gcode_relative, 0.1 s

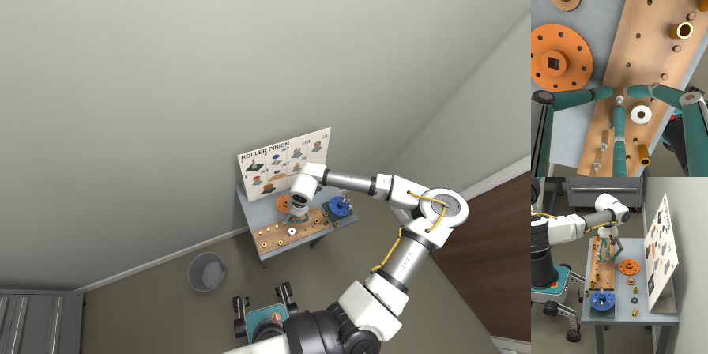R 460 -214 848, 0 0 -100, -100 9 0, 22, tips 0 -17 199, 15 9 199, -15 8 199. Base. Camera 196 -24 1723, 50 -12 -86, -24 -97 0

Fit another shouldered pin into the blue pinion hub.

G91 G1 X0.0 Y0.0 Z0.0 A0.0 B0.0 C0.0 S21.8
